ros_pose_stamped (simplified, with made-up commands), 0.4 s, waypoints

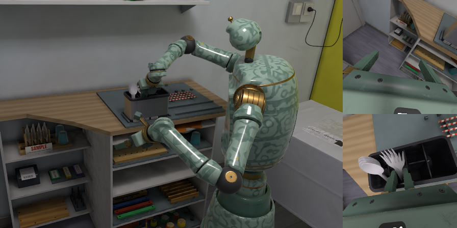R 561 -91 141, 37 -48 -80, -80 -60 -1, 19. L 534 299 92, 71 -41 -57, -49 -87 1, 110. Base. Camera 228 1472 782, 11 -90 -42, -99 -15 7
right_pose: {position: {x: 0.5606, y: -0.0910, z: 0.1408}, orientation: {x: 0.848, y: -0.425, z: 0.285, w: 0.138}}
right_gripper: {position: 0.0186}
left_pose: {position: {x: 0.5344, y: 0.2986, z: 0.0923}, orientation: {x: 0.856, y: -0.224, z: 0.449, w: 0.122}}
left_gripper: {position: 0.1100}
base: {forward: 0.0000, left: 0.0000, turn_left: 0.000}

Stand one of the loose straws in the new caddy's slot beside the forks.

right_pose: {position: {x: 0.5433, y: -0.0786, z: 0.1693}, orientation: {x: 0.844, y: -0.434, z: 0.281, w: 0.141}}
left_pose: {position: {x: 0.5345, y: 0.2984, z: 0.0925}, orientation: {x: 0.856, y: -0.224, z: 0.449, w: 0.122}}
base: {forward: 0.0001, left: 0.0000, turn_left: 0.000}
